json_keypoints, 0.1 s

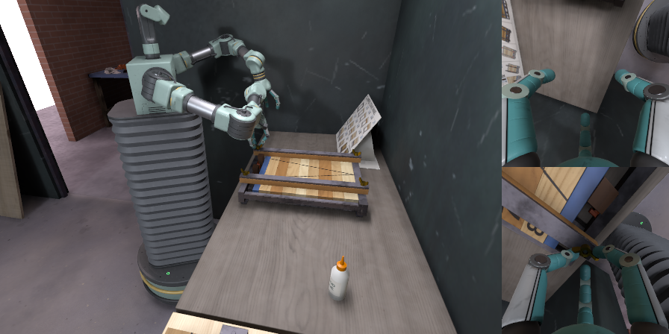R 443 -163 131, 0 0 -100, -96 29 0, 26, tips 0 -20 146, 21 10 147, -18 10 147. L 547 35 240, 23 -8 -97, -93 -31 -20, 100, tips 0 58 147, 51 -29 146, -50 -29 147. Base. Camera 186 -1344 663, 16 86 -48, 98 -20 -3
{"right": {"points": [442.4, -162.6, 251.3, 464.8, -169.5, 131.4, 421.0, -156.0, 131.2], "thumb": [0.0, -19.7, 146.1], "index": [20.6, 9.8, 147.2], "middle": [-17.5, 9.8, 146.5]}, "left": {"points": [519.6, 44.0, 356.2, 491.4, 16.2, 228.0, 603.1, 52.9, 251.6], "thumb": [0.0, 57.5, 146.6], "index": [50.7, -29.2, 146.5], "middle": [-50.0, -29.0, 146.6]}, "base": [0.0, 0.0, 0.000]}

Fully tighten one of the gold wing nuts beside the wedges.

{"right": {"points": [444.9, -165.0, 251.0, 458.1, -172.9, 130.9, 431.9, -155.8, 131.0], "thumb": [0.0, -21.8, 147.0], "index": [8.0, 11.0, 143.9], "middle": [-16.9, 10.2, 146.8]}, "left": {"points": [519.4, 43.6, 356.4, 491.2, 15.9, 228.1, 603.1, 52.7, 251.8], "thumb": [0.0, 57.7, 146.2], "index": [50.9, -29.1, 146.2], "middle": [-50.6, -29.1, 146.5]}, "base": [0.0, -0.1, 0.000]}
